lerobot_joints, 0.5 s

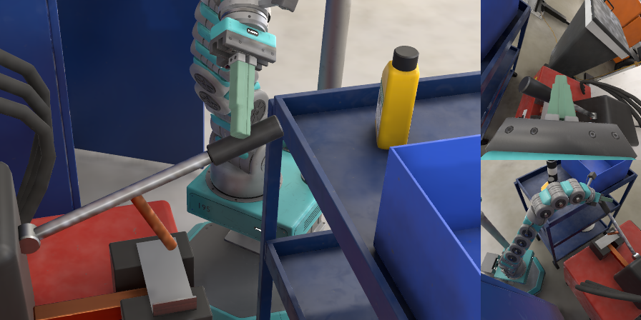R joints 13 9 -13 -1 37 30 151, 636 311 358, 73 40 -55, 67 -57 48, 0. Torso joints 211. Camera 1366 717 929, -70 -39 -60, -50 87 3
{"j1.pos": 13.4, "j2.pos": 9.0, "j3.pos": -13.3, "j4.pos": -0.9, "j5.pos": 36.5, "j6.pos": 29.5, "j7.pos": 150.6, "grip.pos": 0, "t1.pos": 211.1}

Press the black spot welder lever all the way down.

{"j1.pos": 14.8, "j2.pos": 6.0, "j3.pos": -14.6, "j4.pos": 3.7, "j5.pos": 42.8, "j6.pos": 26.5, "j7.pos": 144.9, "grip.pos": 0, "t1.pos": 211.1}
